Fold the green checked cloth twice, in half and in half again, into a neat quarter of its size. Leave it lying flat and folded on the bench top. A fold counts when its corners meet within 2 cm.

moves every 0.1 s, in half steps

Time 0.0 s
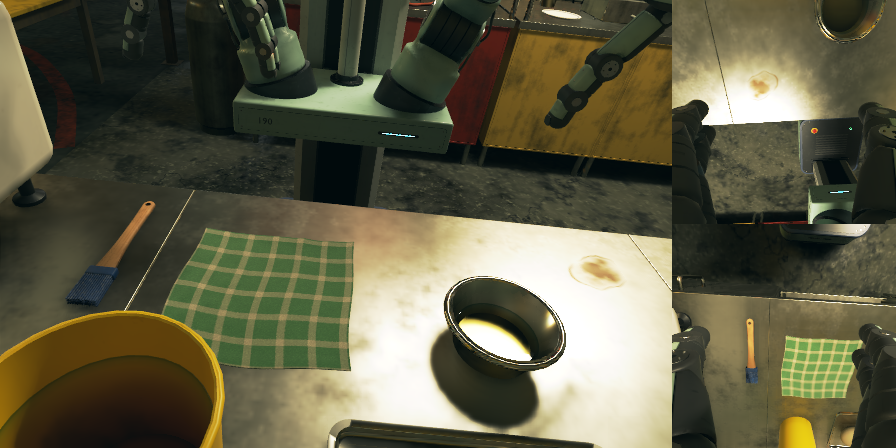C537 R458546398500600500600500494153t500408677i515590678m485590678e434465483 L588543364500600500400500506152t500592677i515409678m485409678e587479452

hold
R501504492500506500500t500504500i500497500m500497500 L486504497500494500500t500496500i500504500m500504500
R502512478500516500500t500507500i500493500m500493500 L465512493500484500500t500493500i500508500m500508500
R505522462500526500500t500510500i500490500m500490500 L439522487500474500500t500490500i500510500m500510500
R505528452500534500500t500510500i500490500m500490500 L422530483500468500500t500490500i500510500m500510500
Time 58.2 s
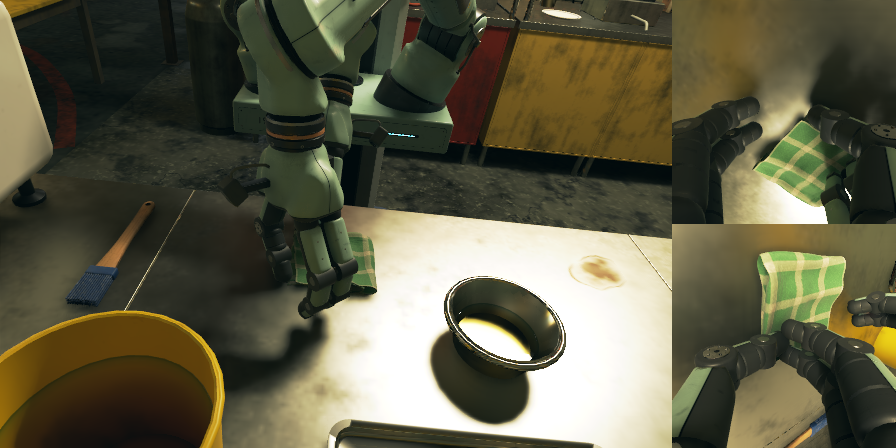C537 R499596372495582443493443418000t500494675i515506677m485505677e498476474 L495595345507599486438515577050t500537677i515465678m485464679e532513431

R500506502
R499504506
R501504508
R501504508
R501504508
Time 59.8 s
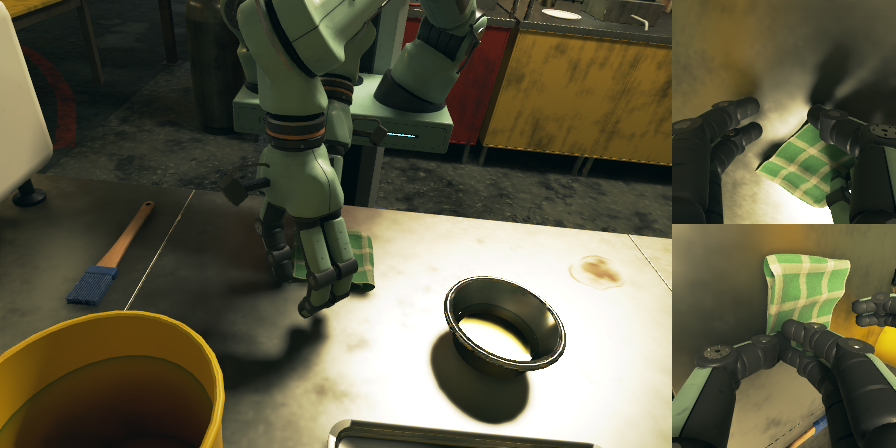C537 R499597374495582443493443418000t500496675i515506677m485505678e499476476 L495595345507599487438515577050t500537677i515465678m485464679e532513431

hold
hold
Lt500503500
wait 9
Lt500502501
L500504500
L500492500
L500478498
L502472498502492502500
L504474501503482505500t500499500
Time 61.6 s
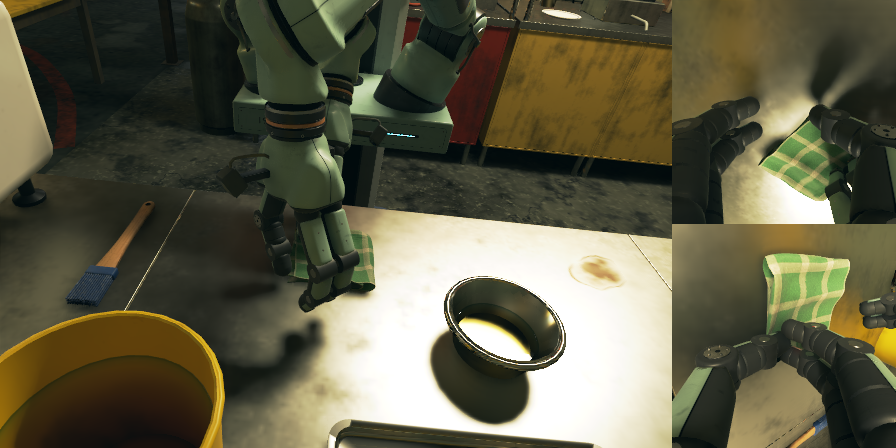C537 R499597374495582443493443418000t500496675i515506677m485505678e499476476 L495592345507599487437514576052t500539677i515465678m485464679e532512432

L508480499507474507500t500498499
L512480500508470510500
L518482501508468512500
L522484504506468511500
L525488507508468512500
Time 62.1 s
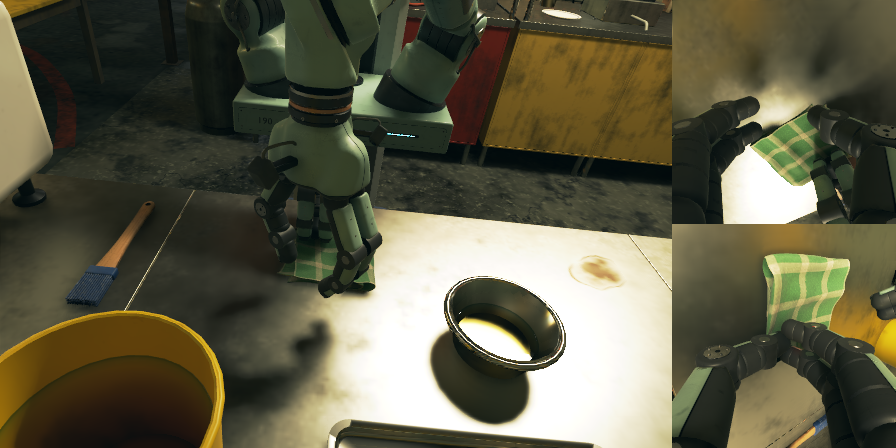C537 R499597374495582443493443418000t500496675i515506677m485505678e499476476 L499587346501600494418504557049t500537676i515465678m485464679e536512430

L527490507508468510500
L527492507508468510500
L527496509508468512500
L527496507508468512500
L527498509508470512500
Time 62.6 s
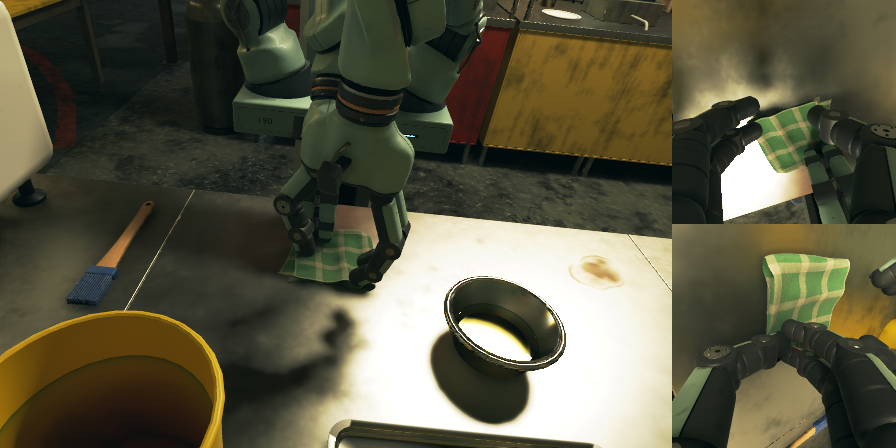C537 R499597374495582443493443418000t500496675i515506677m485505678e499476476 L506585348491600500405492530049t500537676i515465678m485464679e544507430

L519500508506476509500
L515500505505482505500
L508500503504490503500
hold
hold
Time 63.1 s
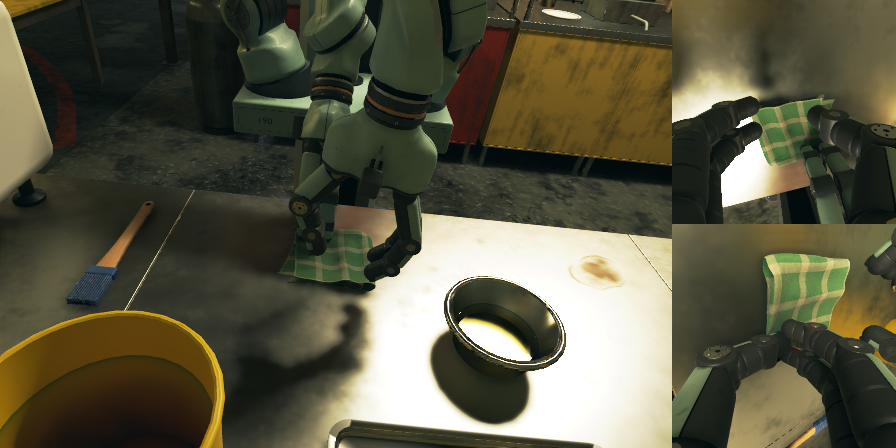C537 R499597374495582443493443418000t500496675i515506677m485505678e499476476 L509585349486599502402486516049t500537676i515465678m485464679e548505430

hold
L495502503498498498500t500503500i500497499m500498499
L492504509499498494500t500507500i500493499m500494499
L490506512499498494500t500510500i500490500m500491500
L492508511499496494500t500511500i500489500m500489500
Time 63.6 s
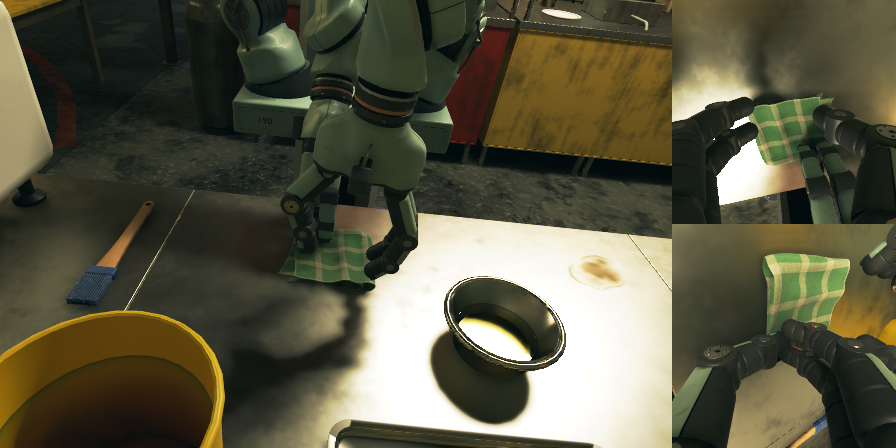C537 R499597374495582443493443418000t500496675i515506677m485505678e499476476 L508586351489599502402489515061t500543676i515459678m485460678e546504432

L492506511499496494500t500511500i500489500m500488500
L490504510499498492500t500511500i500488500m500488500
L490506510499498492500t500511500i500488500m500488500
L492506511499498494500t500512500i500488500m500488500
L492506513499498494500t500512500i500488500m500488500
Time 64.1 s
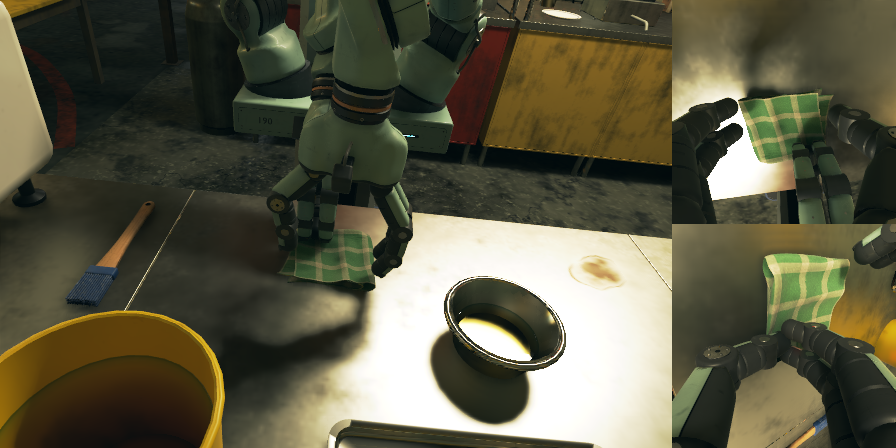C537 R499597374495582443493443418000t500496675i515506677m485505678e499476476 L505587354496600501401496512099t500561677i515440678m485440678e542502434

L492506511499496494500
L490506510499496492500
L490506510499498494500
L495506507499500496500
L500508502
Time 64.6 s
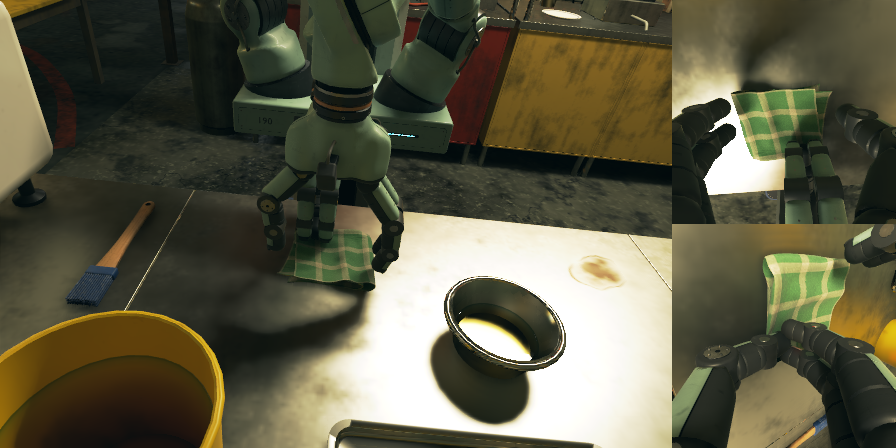C537 R499597374495582443493443418000t500496675i515506677m485505678e499476476 L504589356501600500401501510111t500568677i515434678m485434678e538501436

L500508500
L500508500
L500506500
L500508500
L500508500
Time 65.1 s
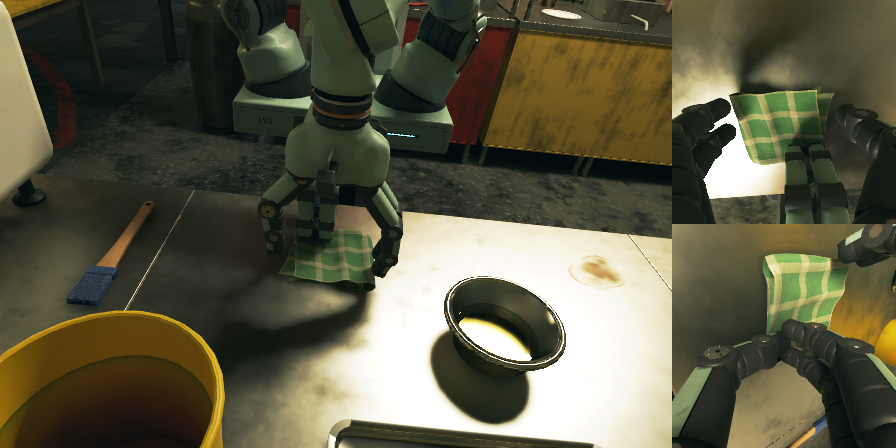C537 R499597374495582443493443418000t500496675i515506677m485505678e499476476 L504591356501600500401501510111t500568677i515434678m485434678e538502435

L500506500
L500504500
hold
hold
hold
L500510500
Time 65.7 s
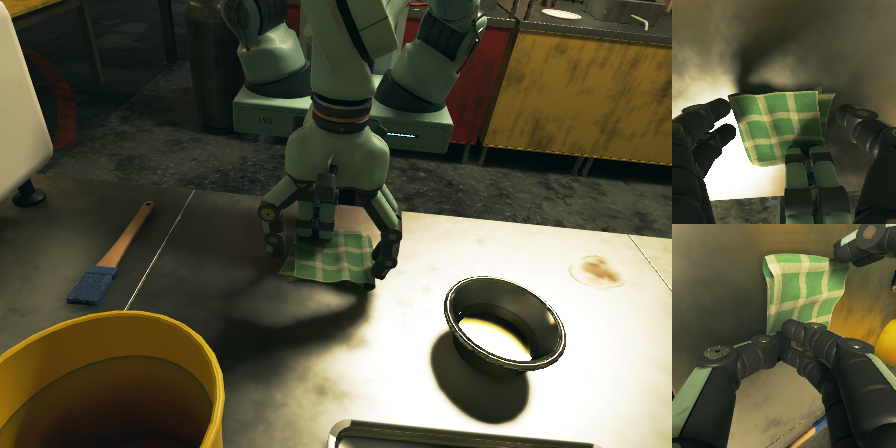C537 R499597374495582443493443418000t500496675i515506677m485505678e499476476 L504592356501600500401501510111t500568677i515434678m485434678e538502435

L500522500
L500526500
L500520500
L500512500
L500508500
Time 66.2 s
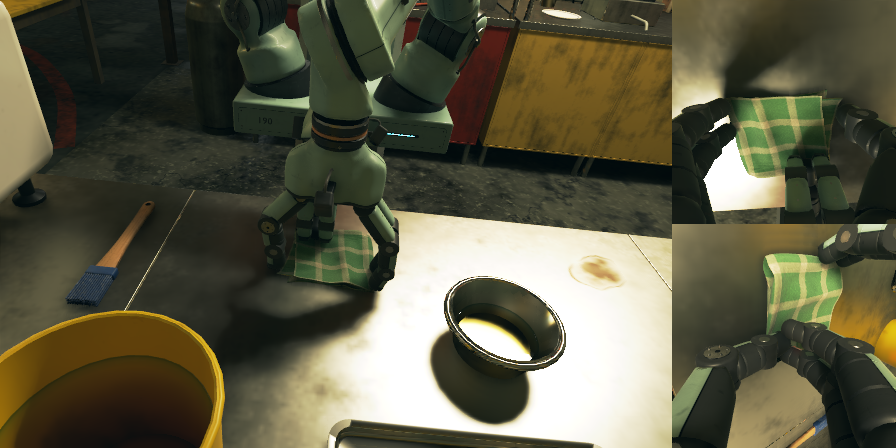C537 R499597374495582443493443418000t500496675i515506677m485505678e499476476 L504597356501600500401501510111t500568677i515434678m485434678e538504434

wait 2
L502502498t500495500i500502500m500501500
L504502499t500492500i500505500m500505500
L506502499
L508502499t500496500i500505500m500505500
L509502498t500499500i500504500m500505500
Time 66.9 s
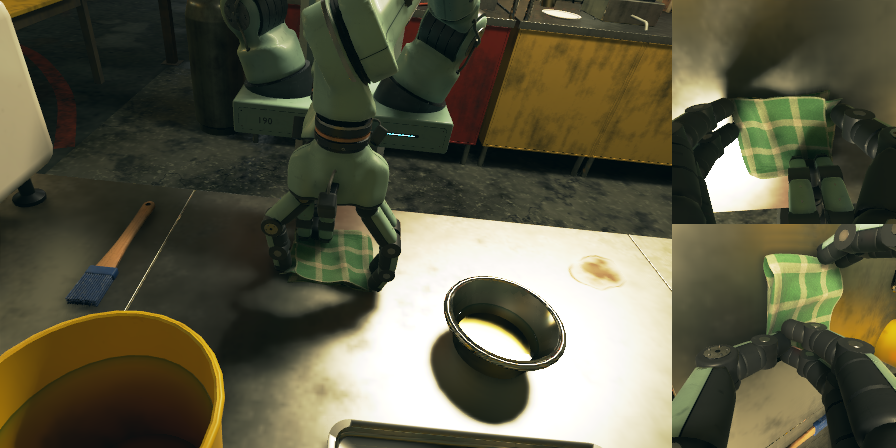C537 R499597374495582443493443418000t500496675i515506677m485505678e499476476 L505597356501600500401501510101t500561676i515438678m485438678e538503434

L507502497t500499500
L504502499t500503500i500501500m500501500
Lt500496500i500505500m500505500
Lt500490500i500509500m500509500
Lt500486500i500512500m500511500
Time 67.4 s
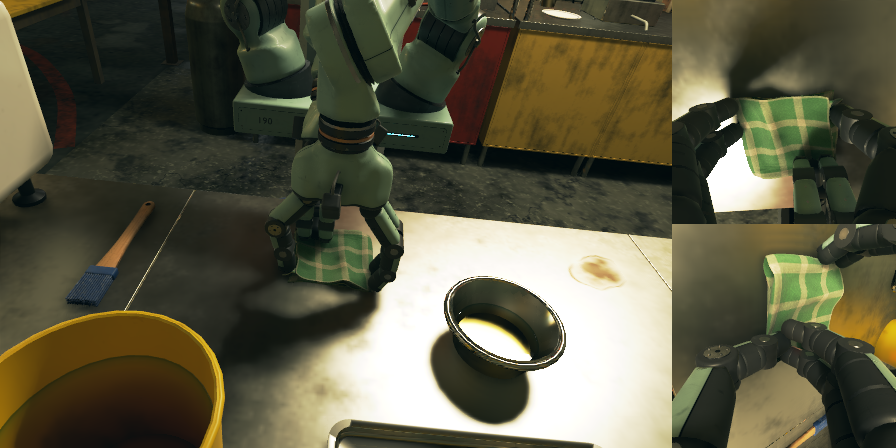C537 R499597374495582443493443418000t500496675i515506677m485505678e499476476 L506597356501600500401501510096t500561676i515442678m485442678e539503434

Lt500490500i500508500
Lt500492500i500508500m500508500
Li500506500m500506500
Lm500505500
Li500504500m500504500
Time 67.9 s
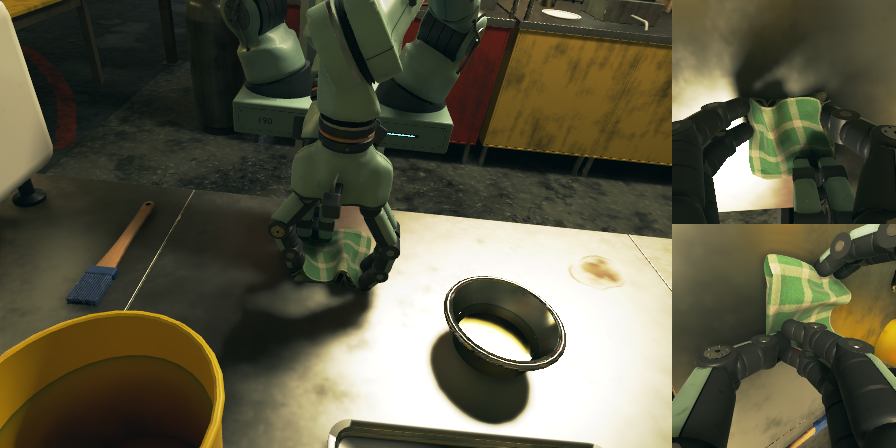C537 R499597374495582443493443418000t500496675i515506677m485505678e499476476 L506597356501600500401501510070t500548676i515456678m485455678e539503434

Lt500498500
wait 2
Lt500499500
Le509502496
Le516504493
Le518504491
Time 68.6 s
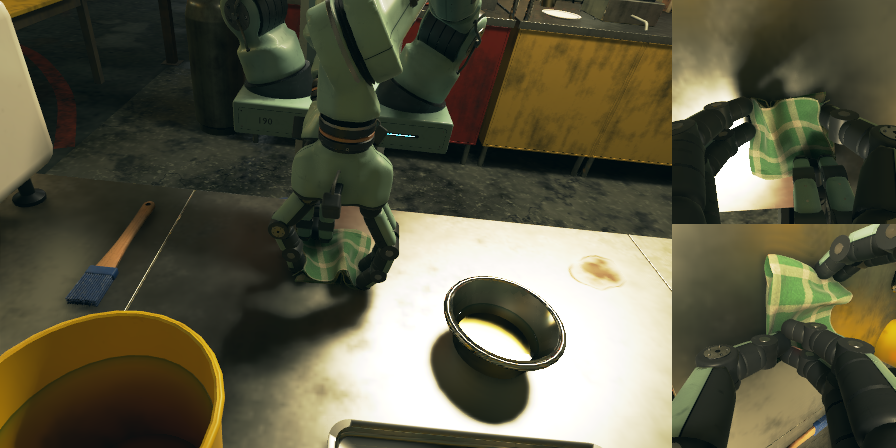C537 R499597374495582443493443418000t500496675i515506677m485505678e499476476 L506597356501600500401501510068t500547676i515458678m485457678e540503434

L500500500500500498500
L496492499499500494500
L492482501500500490500
L484472501498500487500
L484472499499500486500
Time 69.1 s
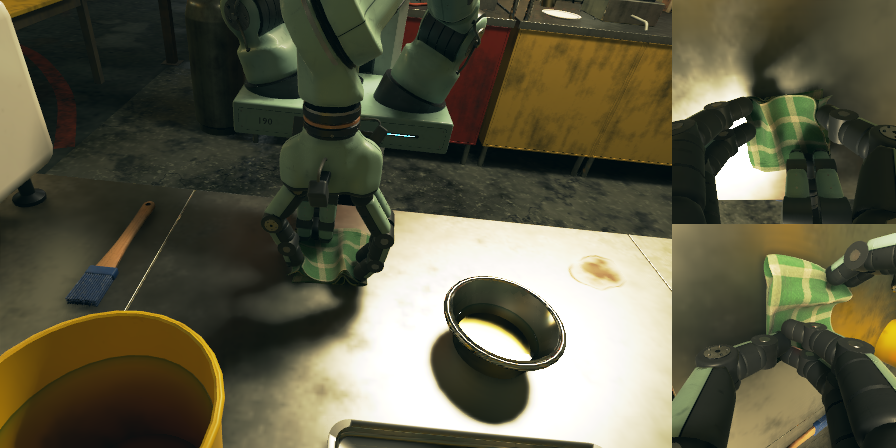C537 R499597374495582443493443418000t500496675i515506677m485505678e499476476 L504594356507600499401507510067t500547676i515458678m485457678e537504434

L484478499499500486500
L486486499499500486500t500501500i500496500m500497500
L490488500498500487500t500505500i500492500m500493500e476518498
L490490500499500492500t500508500i500489500m500490500e487516495
L496494499t500511500i500488500m500488500e494508497
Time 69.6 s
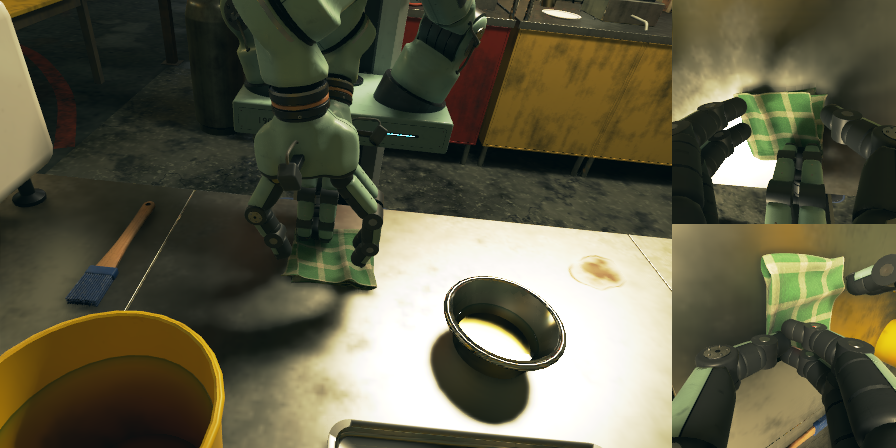C537 R499597374495582443493443418000t500496675i515506677m485505678e499476476 L501589356518598498402518510080t500552677i515450678m485450678e530509435

L500500500500500498500t500509500i500490500m500490500e498504500
Lt500506500
hold
L503502496
L512508490
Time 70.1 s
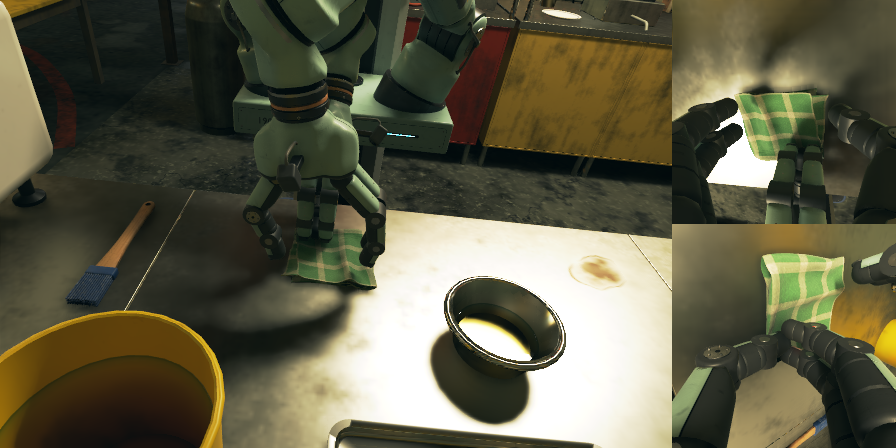C537 R499597374495582443493443418000t500496675i515506677m485505678e499476476 L501589355519598498402519510095t500560677i515442678m485442678e530509434

L519514485
L515518486
L508518491
L503518496
L500514498
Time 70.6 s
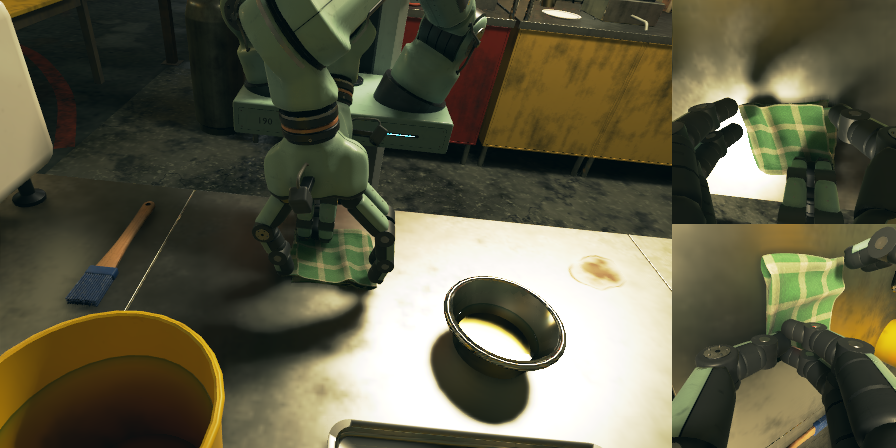C537 R499597374495582443493443418000t500496675i515506677m485505678e499476476 L504594353519598498402519510095t500560677i515442678m485442678e531512432

L500510500
L500506500
L500506500
hold
Lt500501500
hold
Lt500502500
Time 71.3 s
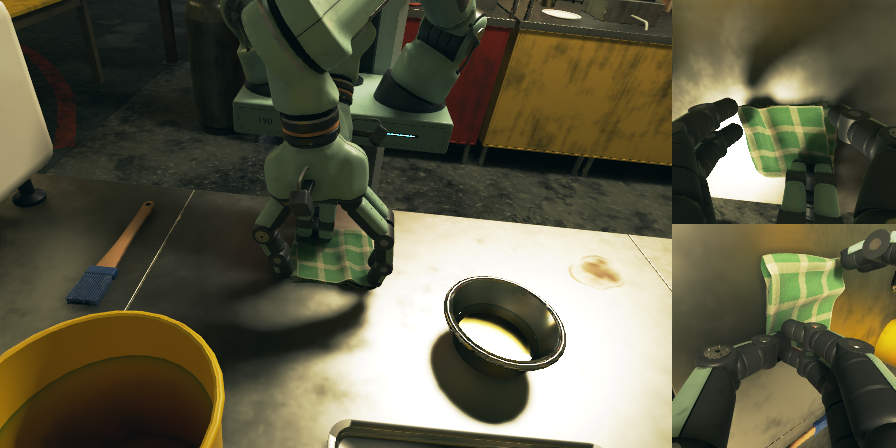C537 R499597374495582443493443418000t500496675i515506677m485505678e499476476 L504595353518598498402518510095t500559676i515442678m485442678e532512432

R497502504
R499502508
R498504510
R498504510 Lt500502501
R499502508 Lt500503501
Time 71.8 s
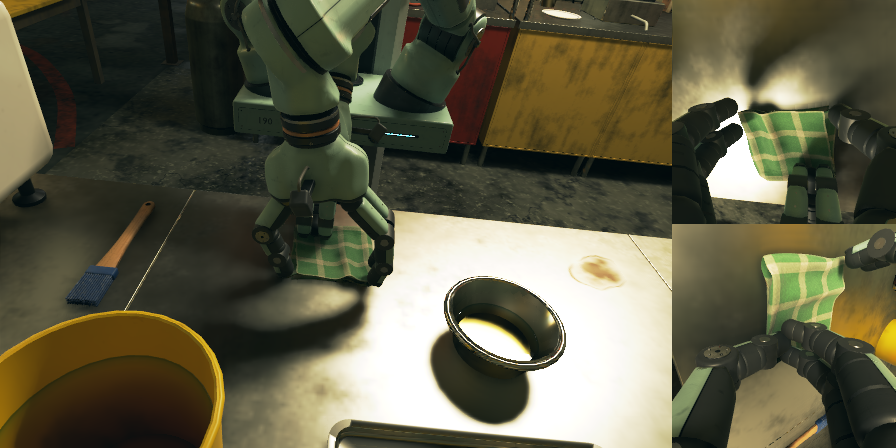C537 R499597376495582443493443418000t500496675i515506677m485505678e499475477 L504594353518598498402518510095t500559677i515442678m485442678e532512432

R499502508
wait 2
Lt500503500
hold
R500500500 L500508500
R500492500 L502510500501500504500
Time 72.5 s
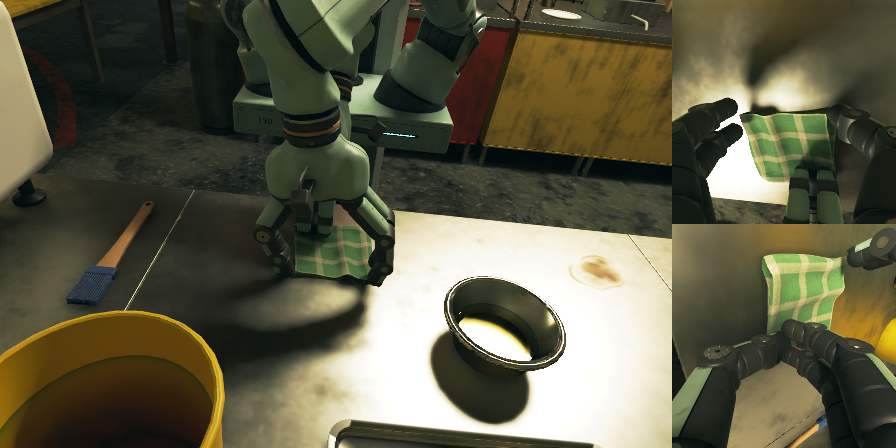C537 R499596377495582443493443418000t500495675i515506677m485505678e499475478 L504594353517599498402517511095t500559677i515442678m485442678e532512432

R500486500 L502512500500500510500
R501480496 L504514501501500514500
R499478496 L504514501501500514500t500503499
R499482494 L504514501501500514500
R501490494 L504512501502498511500
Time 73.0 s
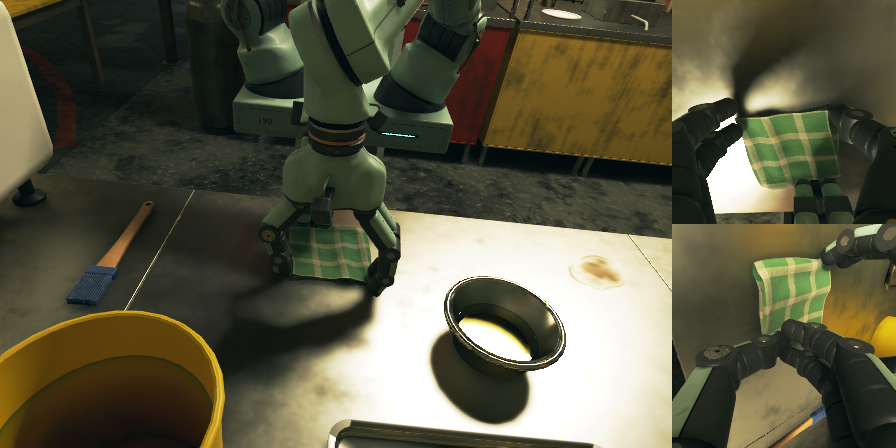C537 R499592376495582443493443418000t500495675i515506677m485505678e496473479 L505597353503600499401503511098t500562676i515442678m485442678e540508431

R501496496 Lt500501500
Rt500504498i500497499m500496498 L500504500500500500500
Rt500499501i500501501m500499500 Lt500500501
Rm500500499 Lt500499501
Rt500499500m500500499
Rm500500499 Lt500498500
Rm500499500
Rt500501500i500499500m500498500
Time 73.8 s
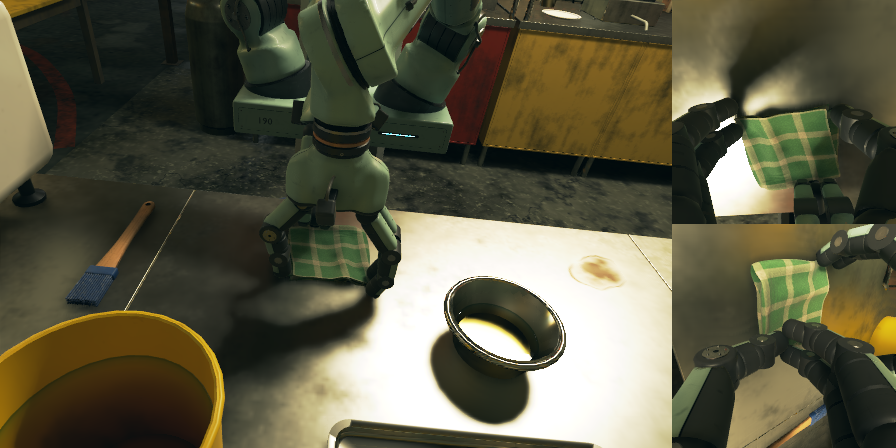C537 R499592376495582443493443418000t500493676i515507678m485506678e496473479 L504597353502600500401502510097t500561676i515442678m485442678e541507431

Lt500498500i500501500m500501500
L504504499500498500500t500495500i500505500m500505500
L506504499
Rt500501500i500500499m500499500 L507504497500496500500t500495500i500505500m500505500
Rt500501500 L505504497500494500500i500504500m500504500
Rt500500499 L505504497500494500500t500497500
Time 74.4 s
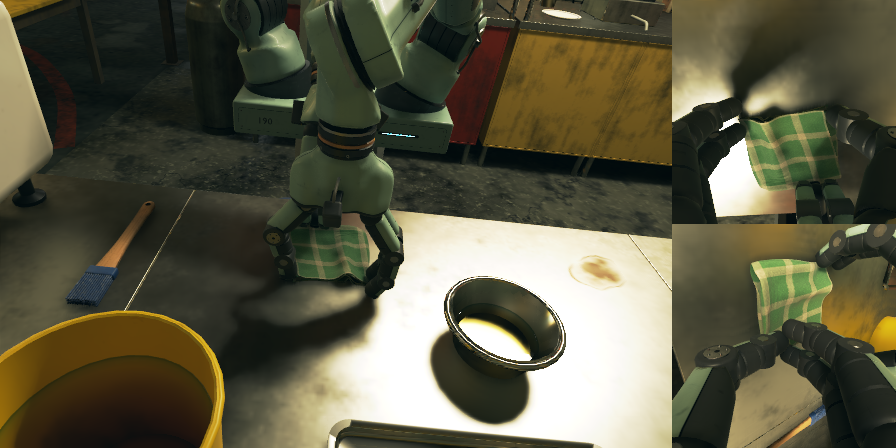C537 R499592376495582443493443418000t500494676i515507677m485506678e496473479 L505597352501600500400501508087t500556676i515447678m485446678e542507431

Rt500500499 L505504497500496500500t500496500
L504504499t500495500i500503500m500504500
Rt500502500i500499500m500498499 L502504500500498500500t500490500i500508500m500508500
Rt500502500 L502504500t500488500i500510500m500511500
Lt500491500m500508500
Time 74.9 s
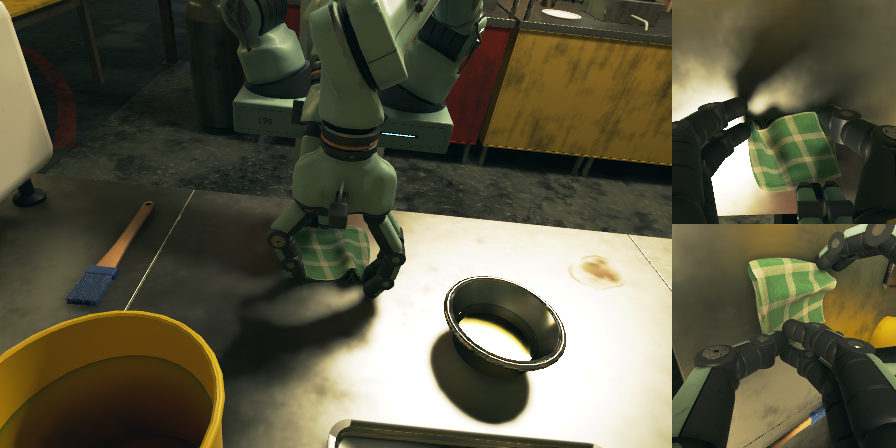C537 R499592376495582443493443418000t500494676i515507677m485506678e496473479 L506597352501600499400501505071t500547676i515454678m485453678e542507431

Rt500501500m500499499 Li500506500m500506500
Rt500500499 Lt500497500i500505500m500505500
Rt500500499
hold
Rt500502500
Rt500502500m500498500 Lm500502500
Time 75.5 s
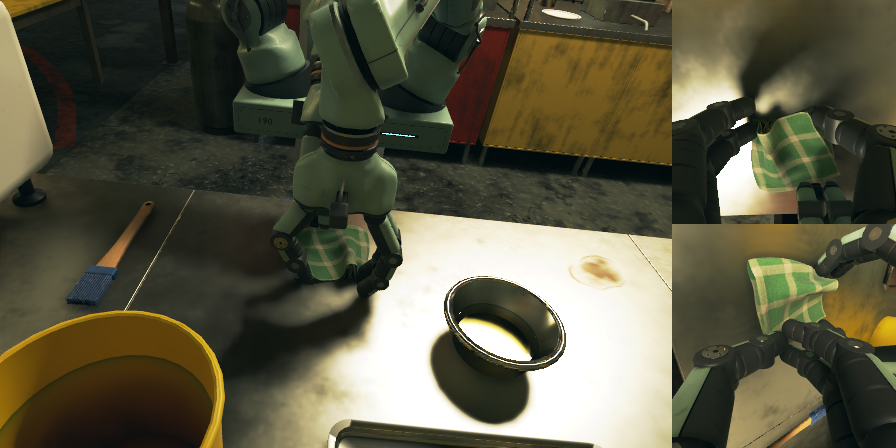C537 R499592376495582443493443418000t500493676i515507677m485506678e496473479 L506597352501600499400501505059t500542676i515461678m485459678e542507431

L500504500501500504500
Rt500501500m500499500 L502500500502500511500
Rt500501500 L504496501501500518500
Rt500501500 L504494501502502525500
Rt500500499i500500501 L504492501502504525500t500501500
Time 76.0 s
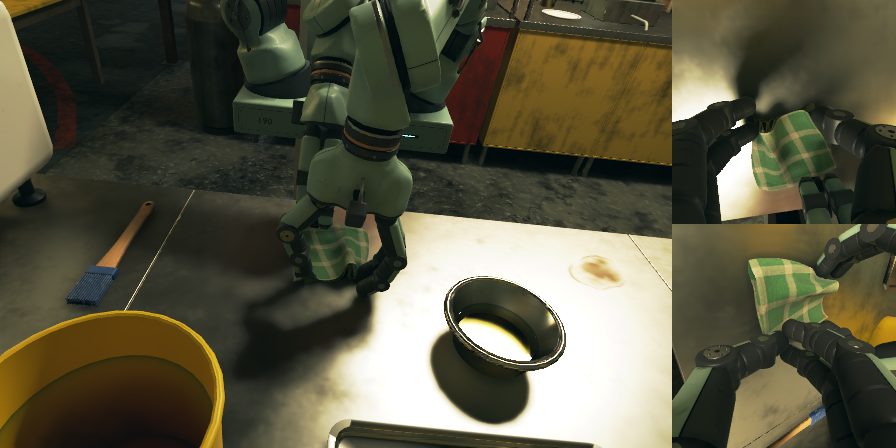C537 R499592376495582443493443418000t500494676i515507678m485506678e496473479 L507596352487599501401487506058t500541676i515461678m485460678e549505430

Rt500499500i500500501 L506494501502502521500
Rt500500499i500499500 L504494501501502516500
Rt500501500 Li500497500m500498500
Lt500504500i500494500m500494500
Lt500508500i500491500m500491500
